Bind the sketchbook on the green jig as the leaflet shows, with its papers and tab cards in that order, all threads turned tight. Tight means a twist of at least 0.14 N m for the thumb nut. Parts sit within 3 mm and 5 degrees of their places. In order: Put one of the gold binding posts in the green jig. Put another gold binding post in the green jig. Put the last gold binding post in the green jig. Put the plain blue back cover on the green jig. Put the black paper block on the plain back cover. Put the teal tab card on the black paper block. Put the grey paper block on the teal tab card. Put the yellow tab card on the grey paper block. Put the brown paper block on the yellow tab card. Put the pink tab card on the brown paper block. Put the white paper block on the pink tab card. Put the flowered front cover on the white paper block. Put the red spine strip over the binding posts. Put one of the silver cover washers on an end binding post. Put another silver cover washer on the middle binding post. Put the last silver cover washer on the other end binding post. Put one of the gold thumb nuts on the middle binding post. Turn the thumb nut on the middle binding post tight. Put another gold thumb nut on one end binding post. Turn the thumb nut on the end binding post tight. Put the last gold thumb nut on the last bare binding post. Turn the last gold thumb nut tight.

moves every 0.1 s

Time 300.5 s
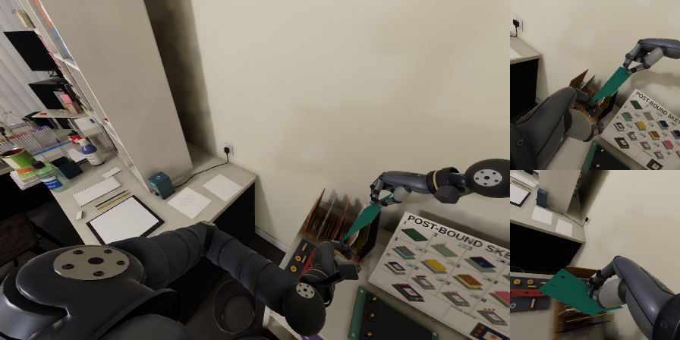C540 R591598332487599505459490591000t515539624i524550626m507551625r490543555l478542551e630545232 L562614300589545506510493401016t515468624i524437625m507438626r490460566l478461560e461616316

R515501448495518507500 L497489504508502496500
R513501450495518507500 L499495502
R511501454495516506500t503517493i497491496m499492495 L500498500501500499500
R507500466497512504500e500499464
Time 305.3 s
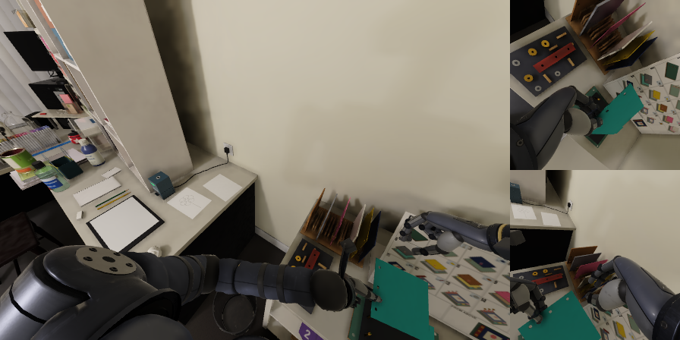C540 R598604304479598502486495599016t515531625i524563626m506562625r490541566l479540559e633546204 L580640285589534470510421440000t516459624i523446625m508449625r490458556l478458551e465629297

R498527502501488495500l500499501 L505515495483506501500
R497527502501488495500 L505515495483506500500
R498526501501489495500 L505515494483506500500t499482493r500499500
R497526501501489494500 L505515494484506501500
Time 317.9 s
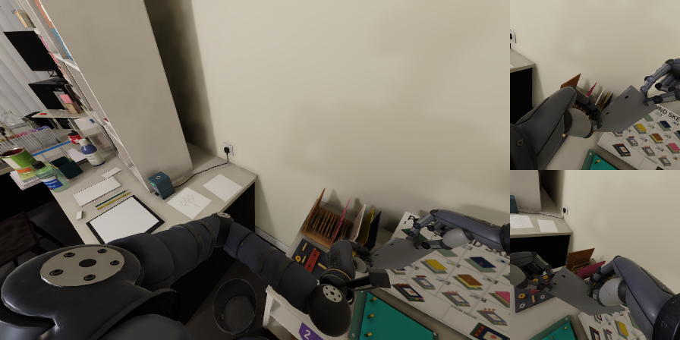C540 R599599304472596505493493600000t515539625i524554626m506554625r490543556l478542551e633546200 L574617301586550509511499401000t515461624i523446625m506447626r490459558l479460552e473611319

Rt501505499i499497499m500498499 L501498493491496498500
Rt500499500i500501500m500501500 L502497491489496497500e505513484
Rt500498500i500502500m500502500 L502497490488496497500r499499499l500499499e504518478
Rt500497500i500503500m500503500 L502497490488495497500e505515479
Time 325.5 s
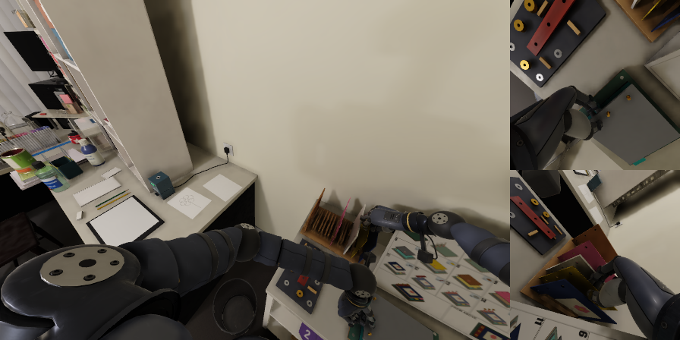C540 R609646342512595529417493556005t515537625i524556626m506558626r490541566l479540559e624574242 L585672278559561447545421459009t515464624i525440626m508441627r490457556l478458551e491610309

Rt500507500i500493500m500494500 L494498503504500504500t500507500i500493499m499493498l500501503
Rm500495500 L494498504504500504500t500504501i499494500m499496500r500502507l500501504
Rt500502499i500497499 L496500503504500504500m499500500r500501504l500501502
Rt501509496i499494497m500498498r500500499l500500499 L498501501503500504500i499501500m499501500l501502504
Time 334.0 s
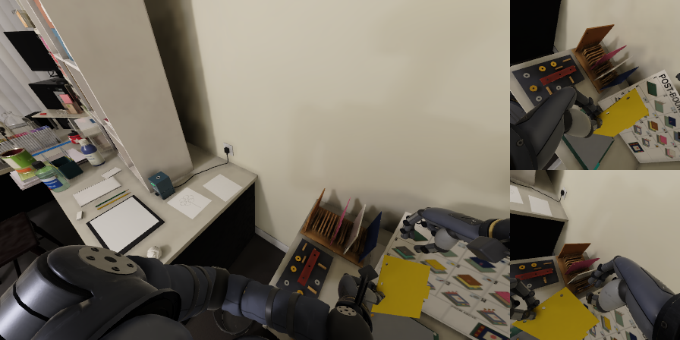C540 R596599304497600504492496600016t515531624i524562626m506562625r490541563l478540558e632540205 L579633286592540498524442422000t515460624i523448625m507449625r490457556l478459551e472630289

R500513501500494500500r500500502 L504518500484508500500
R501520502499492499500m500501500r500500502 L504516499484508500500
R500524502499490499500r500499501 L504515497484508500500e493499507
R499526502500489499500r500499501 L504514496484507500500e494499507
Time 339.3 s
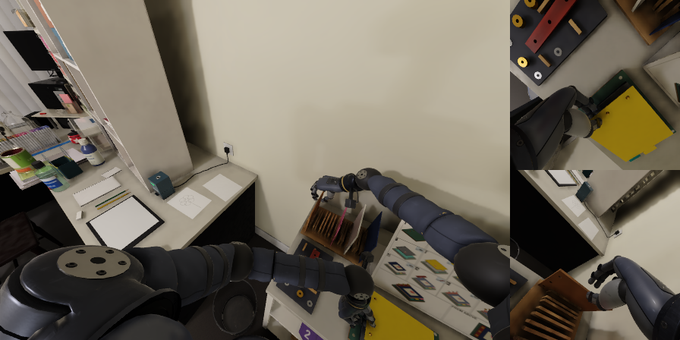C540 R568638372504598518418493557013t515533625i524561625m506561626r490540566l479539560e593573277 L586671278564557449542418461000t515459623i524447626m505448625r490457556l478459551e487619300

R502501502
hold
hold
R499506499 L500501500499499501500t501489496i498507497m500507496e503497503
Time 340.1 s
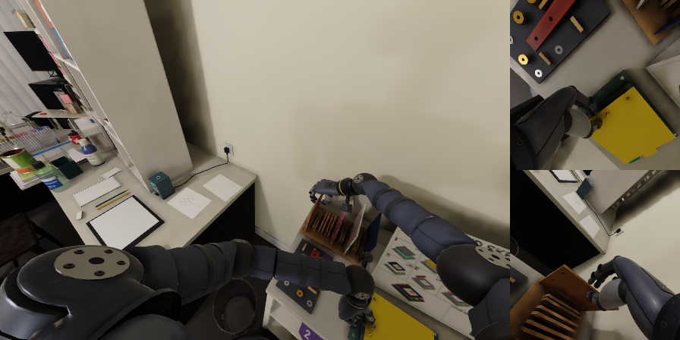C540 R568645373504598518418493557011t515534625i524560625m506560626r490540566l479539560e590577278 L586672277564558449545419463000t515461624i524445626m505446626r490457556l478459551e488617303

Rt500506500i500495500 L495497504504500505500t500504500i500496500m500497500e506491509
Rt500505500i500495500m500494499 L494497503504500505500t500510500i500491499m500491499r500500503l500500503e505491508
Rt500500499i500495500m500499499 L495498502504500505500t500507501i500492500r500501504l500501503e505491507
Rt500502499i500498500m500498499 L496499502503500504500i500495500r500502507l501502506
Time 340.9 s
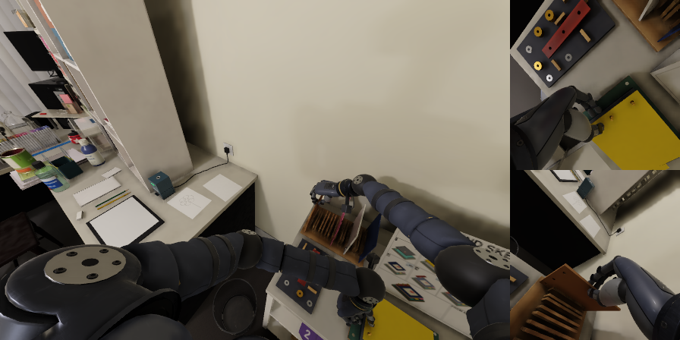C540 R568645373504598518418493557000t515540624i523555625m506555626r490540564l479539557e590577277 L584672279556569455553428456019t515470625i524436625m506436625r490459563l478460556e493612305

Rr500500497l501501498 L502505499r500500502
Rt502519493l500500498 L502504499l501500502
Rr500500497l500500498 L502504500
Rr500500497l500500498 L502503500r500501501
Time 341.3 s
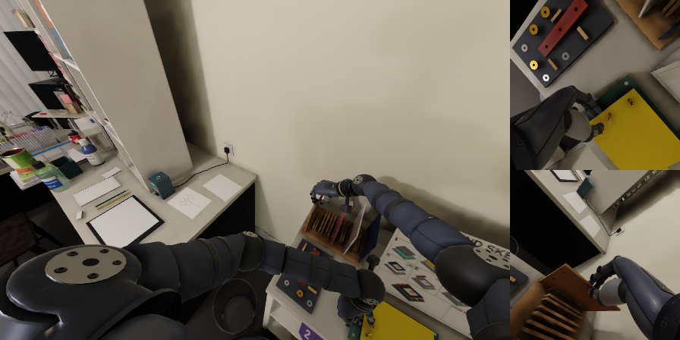C540 R568645373504598518418493557000t515540624i523555625m506555626r490540561l479540555e590577277 L585674279556569454554428456019t515470625i524436625m506436625r490459565l478461559e494613304

hold
Rr500501497l500501498
Lm500499501
R500499500 L499499500
R500492500r500501499l500501498 L495494503m500498501
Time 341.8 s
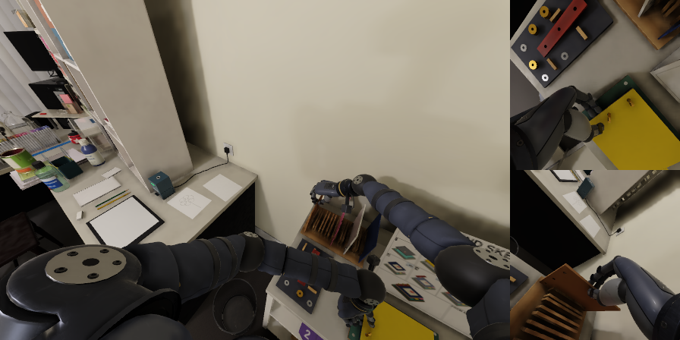C540 R568645373504598518418493557000t515540625i523555625m506555626r490541557l478541552e590577277 L585674279556569454554428456018t515470625i524436625m506437625r490460566l479461559e494613304

R499482500 L490487507501500500500
R499469500 L485476511504501498500
R500459500r499501499 L481467515509502496500t500498500i500501500m500501500e481492525
R499449500 L481459514516504493500t500499500m500502500e482489525
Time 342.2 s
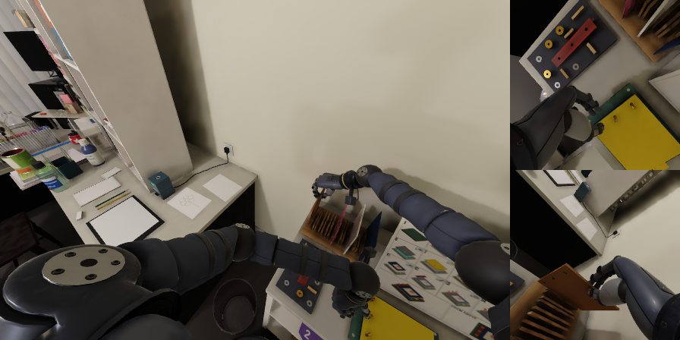C540 R568633373504598519418493557000t515540625i523555625m506555626r490542557l478542551e595570276 L579664284558570459551429451019t515470625i524436625m506436626r490460566l479461559e487611312

R499443499 L484455512522506490500i500501500e482497515
R500439498 L486452511525507488500i500501500e482504506
R501441495499501500500 L485451512527507487500e484500508
R508451483498506502500 L485451513528507487500e485498509
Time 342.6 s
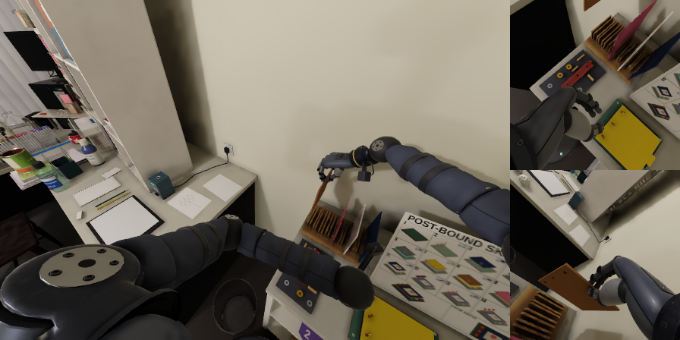C540 R568607372505598518418493557000t515540625i523555625m506555626r490542556l478542551e600555275 L572644290567571479534446423016t515469625i524438625m506437626r490460566l479461559e480610317

R517465469497512504500 L485452513528507487500e485500507
R525481458497516506500e542476457 L486452512527508487500e484500507
R528494452496518508500e540481451 L487453511527508487500e483499507
R528500450496519508500e535484449 L488457512525506488500e483498508
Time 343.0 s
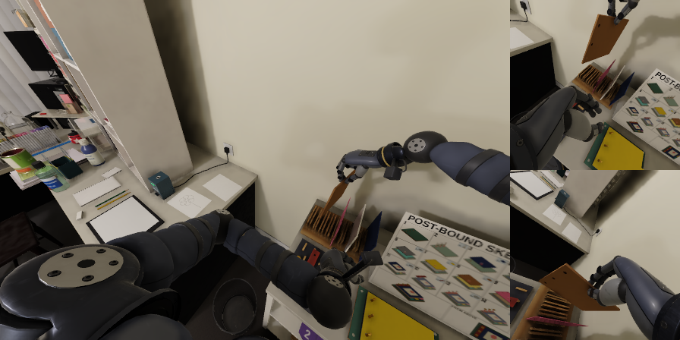C540 R576598358502599514431491572000t515540625i523555625m506555626r490542556l478542551e617544257 L566625296577563495517472406016t515469625i524438625m506437626r490460566l479461559e472609321

R527501450496519507500e529485448 L489463511521505490500e484499505
R525501450495519507500e524487448 L491474508515504493500e488499504
R523500449495518507500e519489447 L495485504510502495500e493497505
R521500447496518507500e516491446 L499493502e497498503
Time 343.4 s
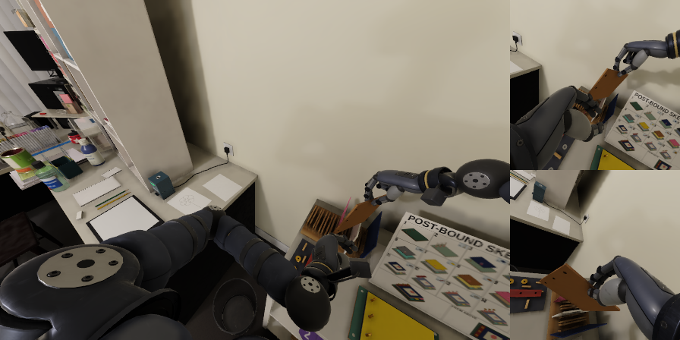C540 R589598333493599508459490591000t515540625i523555625m506555626r490542556l478542551e628538233 L562610301585552507508499400016t515469625i524438625m506437626r490460566l479461559e467608323

R519501447496518507500e512494445 L500498500
R516501448495517507500 L500501499500500500500
R514500452496516506500
R510500464497512504500 L499500501
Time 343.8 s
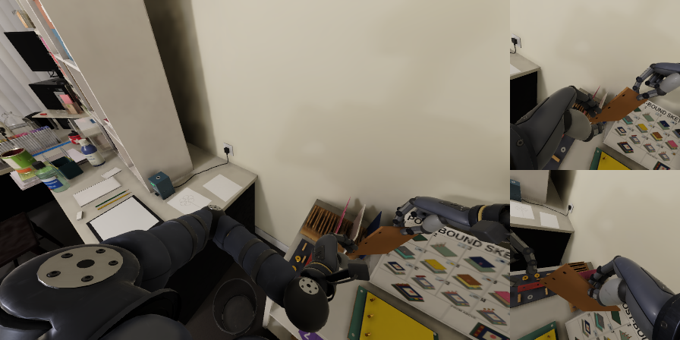C540 R596599310485599506485491599000t515540625i523555625m506555626r490542556l478542551e632538209 L562610301586551507508500400016t515469625i524438625m506437626r490460566l479461559e467608323

R507500477497508503500
R504500490
hold
hold
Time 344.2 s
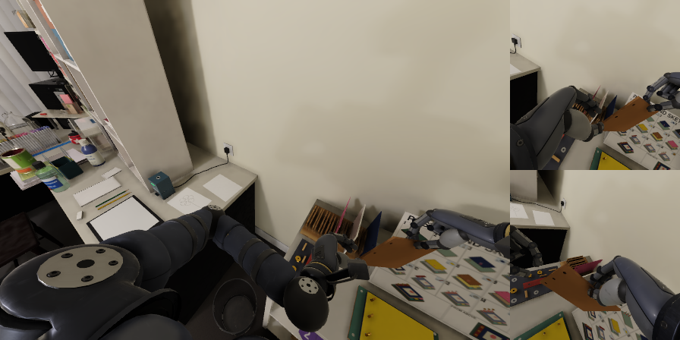C540 R598599304482598505493493600000t515540625i523555625m506555626r490542556l478542551e632540202 L562610301586551507508500400016t515469625i524438625m506437626r490460566l479461559e467608323

hold
L506503501501500500500
L513507502501501501500
L518510503501501501500
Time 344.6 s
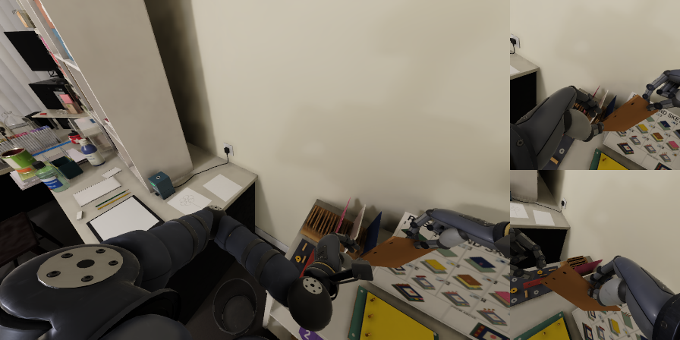C540 R598599304482598505493494600000t515540625i523555625m506555626r490542556l478542551e632540202 L565611302585552507508501400016t515469625i524438625m506437626r490460566l479461559e468608323

L519510504501501501500
L516510502e510499499
L512507501
L506504500
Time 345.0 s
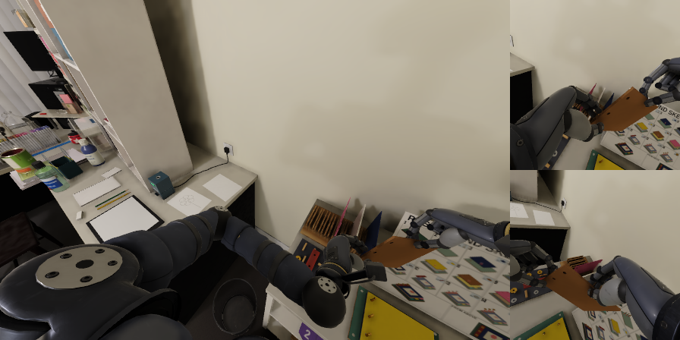C540 R598599304482598505493494600000t515540625i523555625m506555626r490542556l478542551e632540202 L572615303585552507507502400016t515469625i524438625m506437626r490460566l479461559e472608322

L502501500
hold
Lt500495500i500505500m500505500
Lm500506500
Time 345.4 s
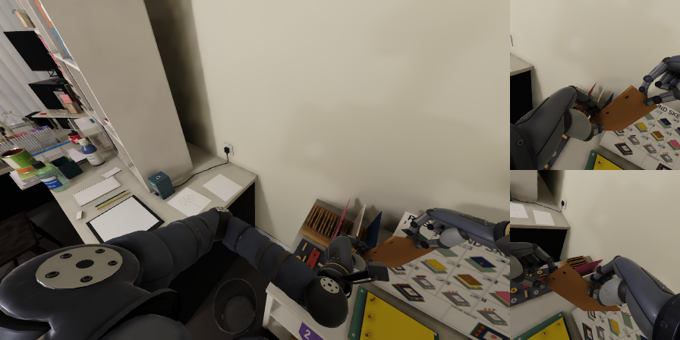C540 R598598304482598505493494600000t515540625i523555625m506555626r490542556l478542551e632540202 L573615303585552507507502400012t515467625i524440626m506440626r490460566l479461559e472608322

Lt500495500i500506500m500506500
Lt500495500i500506500m500506500
Lt500495500i500506500m500506500
Lt500495500i500506500m500506500
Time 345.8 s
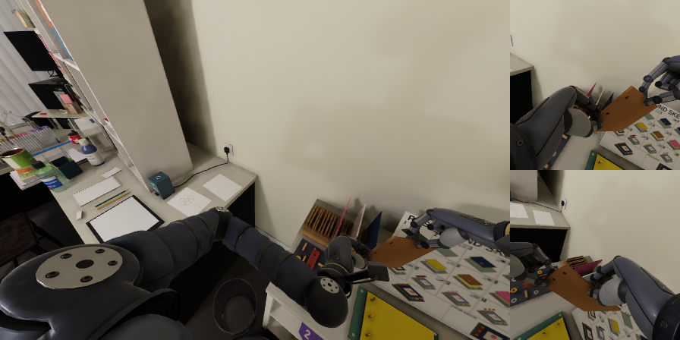C540 R598599304482598505493494600000t515540625i523555625m506555626r490542556l478542551e632540202 L573615303585552507507502400002t515463625i524446626m507446627r490460566l479461559e472608322

Lt501491497i499504498m499504497r500500499
Lt502482493i498507496m499507495r500500497l500500497
Lt503475488i497510494m499510493
Lt503477490r500500497l501500497
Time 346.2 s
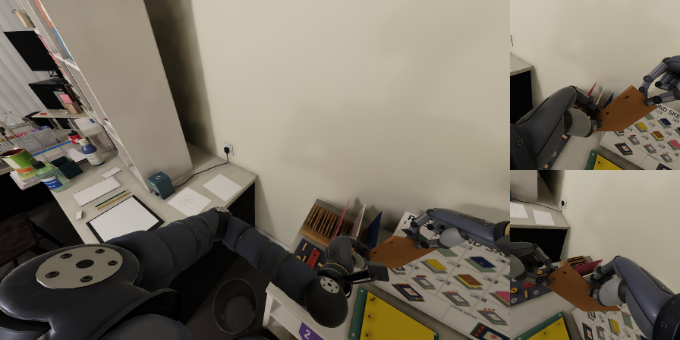C540 R598599304482598505493494600000t515540625i523555625m506555626r490542556l478542551e632540202 L573615303585552507507502400000t515461624i524446625m506446625r490460564l479460557e472608322

Li497512495m499512494r500500497l501499498
Ll501499498
Lr500500497l500500498
Ll500500498
L500499498498499499500r500499497l500500498
Rt501514495i499494498m499493497r500501500 L500498495494497498500
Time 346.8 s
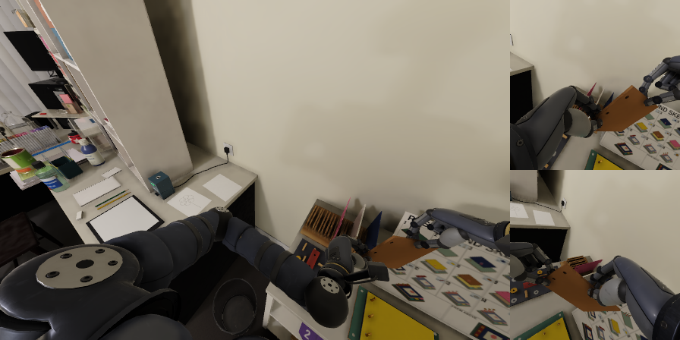C540 R598599304482598505493494600000t515540625i523555625m506555626r490542556l478542551e632540202 L573615302585552507507500400000t515461624i525446625m507447625r490460559l479460553e473608321

Rt500505498i500498499m500497499 L501498492491496498500r500499498l500499498
Rt500499500i500501500m500501500r500499500 L502497491489496498500
Rt500498500i500502500m500502500r500499500 L502497490489495497500
Rt501497500i500503500m500503499 L501497490489495497500r500499499l500499499
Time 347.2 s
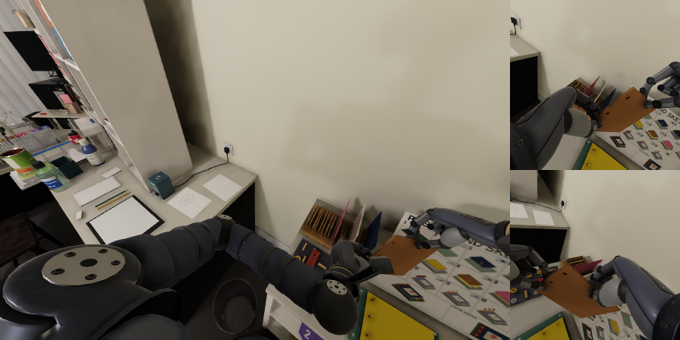C540 R598598304482598505493494600003t514538625i524557625m506557626r490542556l478542551e632540202 L573614298586550504514485402000t515461624i525446625m507447625r490459557l478459552e475612317

Rt501496500i500504500m500504499 L501497491488495497500
Rt501493500i500506500m500506500r500500503l500499504 L502497491488495497500
Ri500504500m500504500r500499504l500499503 L502497490489495497500i496512495r499499499e505515478
Rt500497500r500499507l501498506 L501497490489495497500e504515477
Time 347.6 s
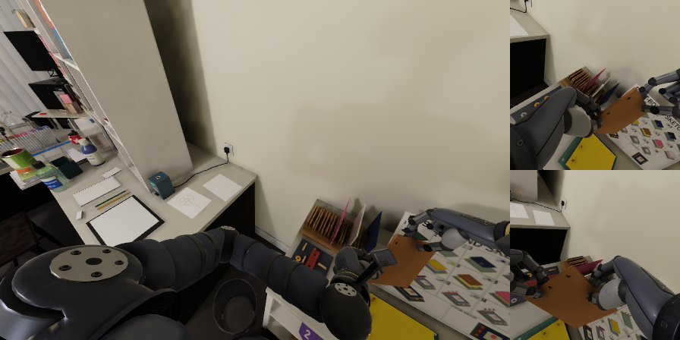C540 R598598304482598505493494600013t515533625i524561625m506562626r490542558l478541552e632540202 L574613295588547503519469407000t516461624i525446625m507447625r490458556l478458551e478617309

Rl500500503 L501497490489495497500
Rr500499504l500500503 L501498490488495497500
Rr500500502l500500502 L500500488488495497500e507504489
Rr500500502 L500504485487495497500e505504489
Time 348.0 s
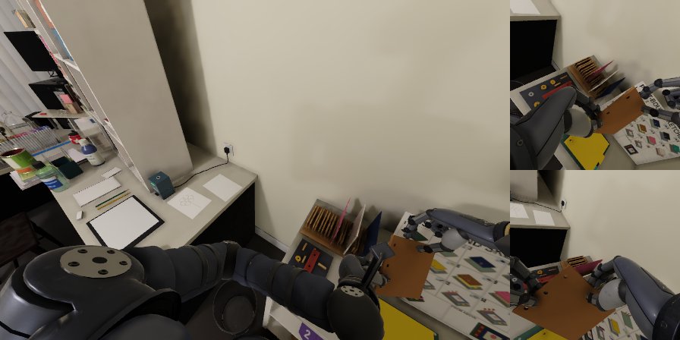C540 R598599304482598505493494600016t515531625i524563625m506563625r490540564l478540557e632540202 L575613289590544501525450417000t516461624i524446626m506448625r489458556l478458551e481621302

Rr500500502 L501513485486498498500i497513495m499509496r500499500
R499501500l501500501 L502523488484503497500
R499506500500498499500 L504529495484507496500
R498512501500495498500 L506531502485509496500t501477490e472508502
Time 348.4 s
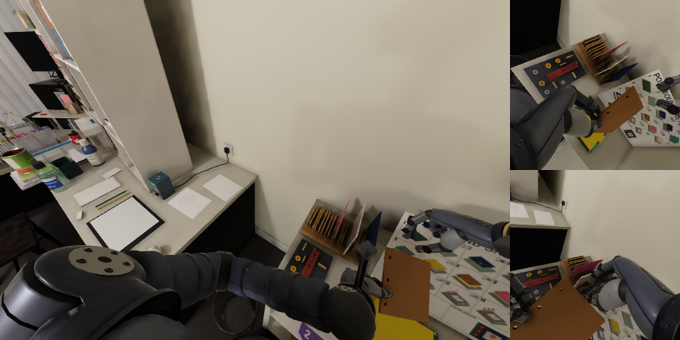C540 R598600304483598505491494599016t515531625i524563625m506563625r490540566l479540559e632540203 L576621284591539489521431430000t516461624i524446626m506448625r490457556l478458551e475626297

R498519502500492497500l500499501 L507532504485510496500e473505506
R498525502500489496500e501503511 L507532503485510496500e475504505
R499527502500489496500e501504513 L507529501484510496500e479502503
R498526502500489496500e501506513 L506525500484509496500e484501503
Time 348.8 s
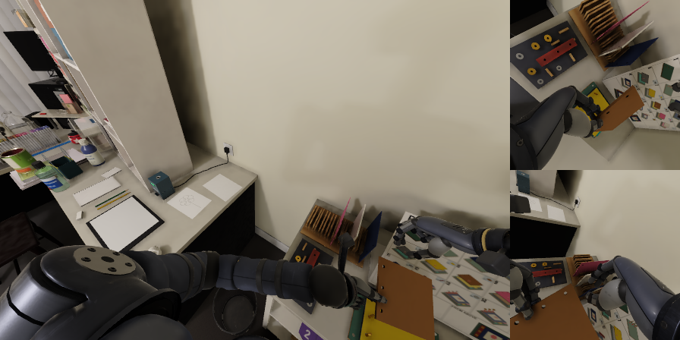C540 R597610305487599502477495597016t515531625i524563625m506563625r490540566l478539559e633542207 L579635284590529468508416447000t516461624i524446626m506448625r490457556l478458551e465628298

R498526501500489496500e501508513 L506522498484508496500e488500504
R497526501500489496500e501508512 L505521496483508496500
R498526502500489496500e501510512 L506519496483508496500
R497526502500488496500e500510515 L506519496483508497500
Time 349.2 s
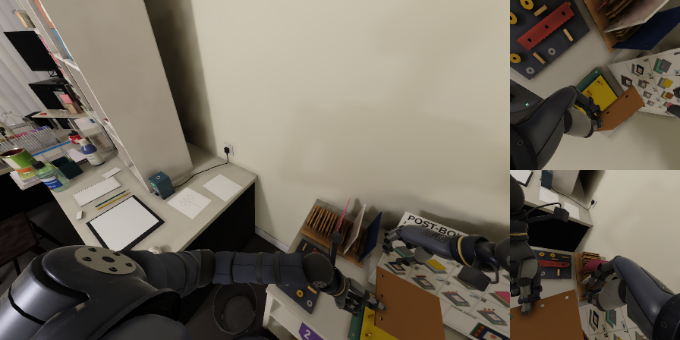C540 R597620305493600501462496593016t515531625i524563625m506563625r490540566l478539559e633546213 L582642282587515454499406466000t516461624i524446626m506448625r490457556l478458551e461628300

R498526501500488496500 L506520495484507497500
R498525501500489496500 L505520495484507497500
R498521501500492497500 L505521494483508497500
R498515501500494498500 L506522495484507497500
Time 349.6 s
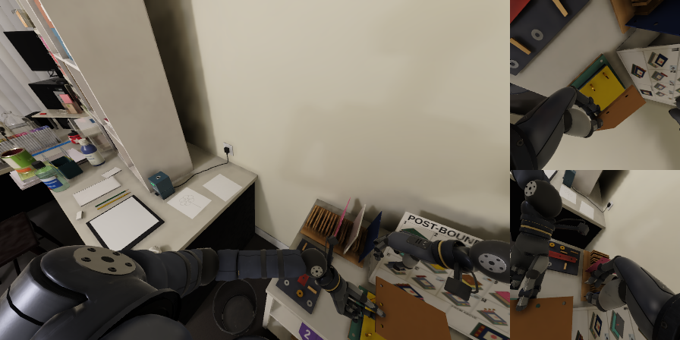C540 R596632306499600500446500584016t515531625i524563625m506563625r490540566l478539559e633550219 L584652279581496441491400495000t516461624i524446626m506448625r490457556l478458551e463627300

R499507500501496499500 L505526497488505497500
R500502500 L502529497493503498500
L500527498
L499521499
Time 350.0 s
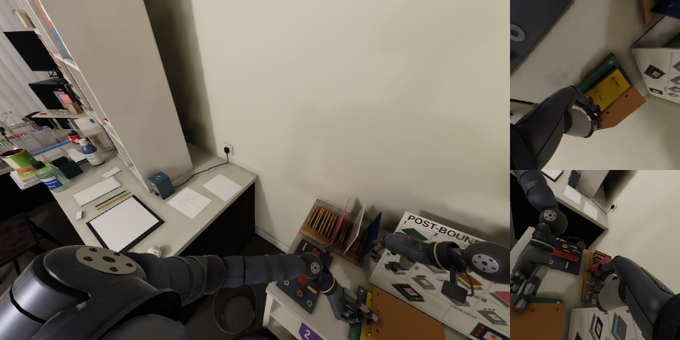C540 R596634306500600501443499582016t515531625i524563625m506563625r490540566l478539559e633552219 L586663278578486438489401508000t516461624i524446626m506448625r490457556l478458551e467629296

L500511500t500477490m499508496
hold
hold
hold
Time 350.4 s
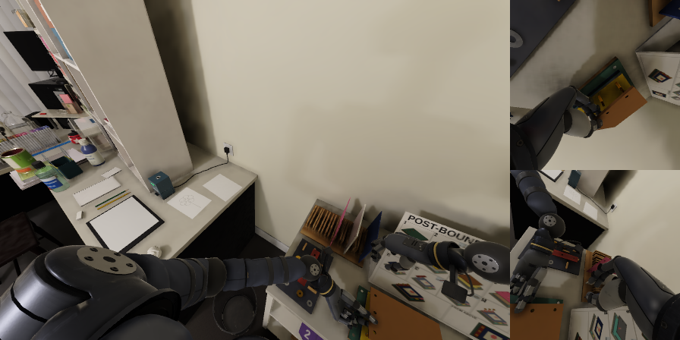C540 R596634306500600501443499582016t515531625i524563625m506563625r490540566l478539559e633552219 L586666278578487438489401507000t515461624i524446626m506447625r490457556l478458551e468629294

L500500500502502498500
L500501500504504498500
L501501501505504500500
L501500501507503503500
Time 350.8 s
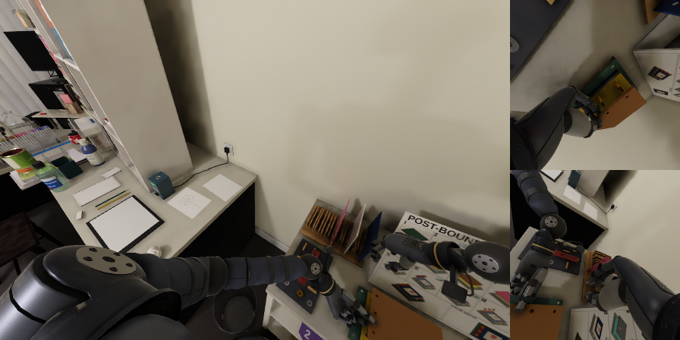C540 R596634306500600501443499582016t515531625i524563625m506563625r490540566l478539559e633552219 L586667278575489435488401503000t515461624i524446626m506447625r490457556l478458551e469628296

L500499499509502508500
L500499499510501513500
L500498500510500514500
L500498500510500514500e513487515
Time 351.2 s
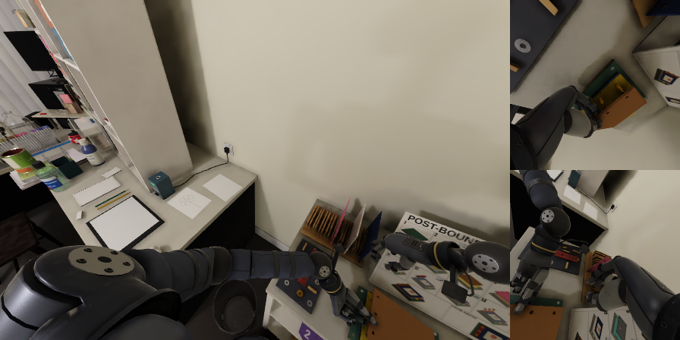C540 R596634306500600501443499582016t515531625i524563625m506563625r490540566l478539559e633552219 L586667278574508433502400491000t515461624i524446626m506447625r490457556l478458551e472625301

L501498499510500514500
L501498499510500514500
L501499499508500511500
L500499500505500507500
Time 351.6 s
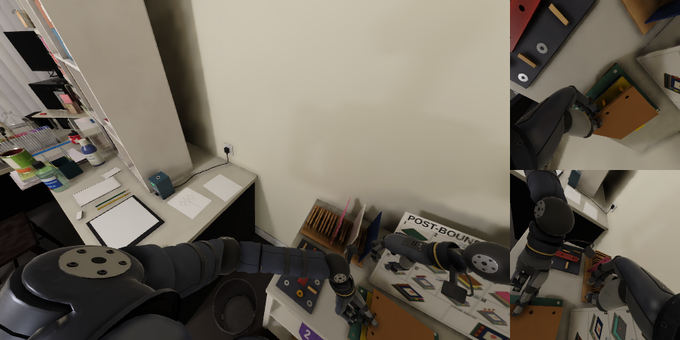C540 R596634306500600501443499582016t515531625i524563625m506563625r490540566l478539559e633552219 L586668278569535437524406475000t514461624i524446626m506447626r490457556l478458551e479620305

L500499500502500503500
Li497514494
hold
hold
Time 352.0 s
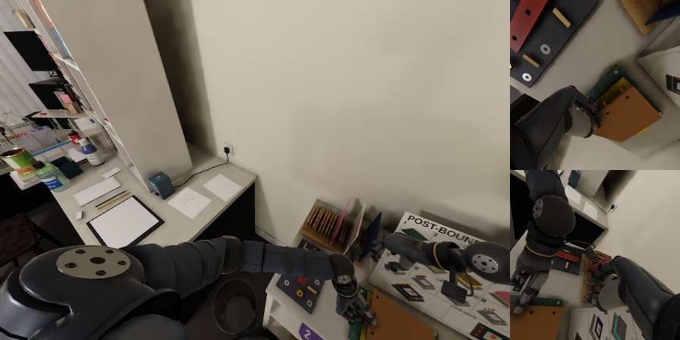C540 R596634306500600501443499582016t515531625i524563625m506563625r490540566l478539559e633552219 L586668278568538437526407473000t514461624i525446626m506446626r490457556l478458551e480619305

R499500507500499500500t500504499i500499500m500499499 L500502500501500501500
R498500517500496500500t501508498i499497499m500497499r500500498l501500498 L500504500502500502500
R496501532500493501500t500503500i500499500m500499500r500500499l501500500 L500504500502500503500
R495501544501491501500t500504499i500498500m500498500r500500499l500500499 L500504500503500504500
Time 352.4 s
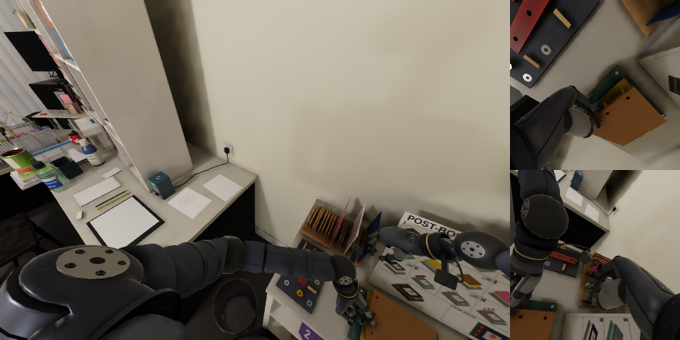C540 R595634314499600501438499579009t516537623i523561625m506561625r490540565l479539558e632554227 L586669278567541438529409471000t514461624i525447626m506446626r490457556l478458551e481619305

R495501550502489501500t499496501i500500501m500500501r500500501l500500501e486517544 L501503500505500507500
R495501551502489501500e481517547 L501502499507500510500e520487505
R494501551502489501500t500496501e476518549 L501500499507500510500t503479491m500512494
R494502550502489501500e471520549 L501500499506500507500e515488505
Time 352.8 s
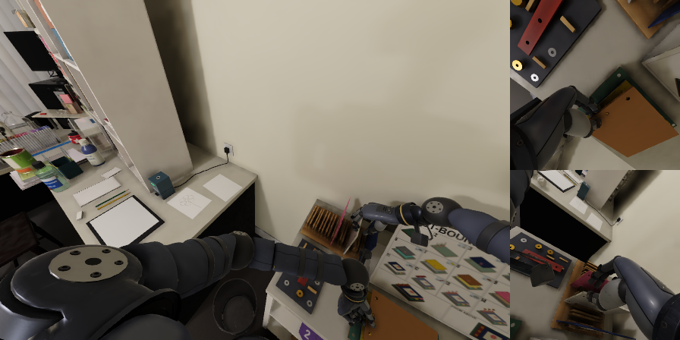C540 R592635336497600502426496567012t515533624i523561626m506561626r490540566l479539559e623563247 L586671278561554442540416464000t514460624i525446626m506445627r490457556l478458551e488615306

R496504548502491501500e466520548 L500500500503500504500
R498506544501493501500 Li495515494
R500507534501496500500
R502509521
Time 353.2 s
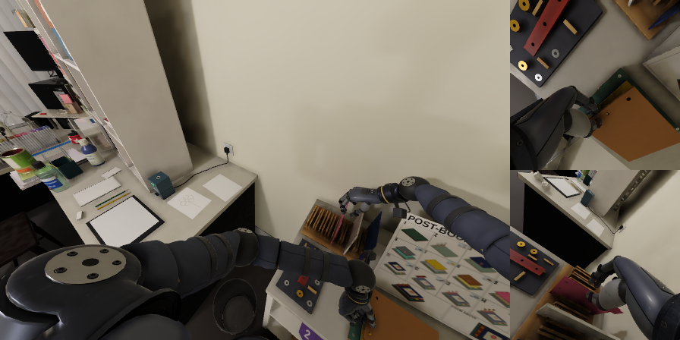C540 R591637354494600503419493558013t515533625i523561626m506561626r490540566l479539559e607570266 L586671278559557443543418462000t514460624i526447626m509445627r490457556l478458551e490613307

R503506510501500499500
hold
R502500500 Lt504479492i494515493
hold
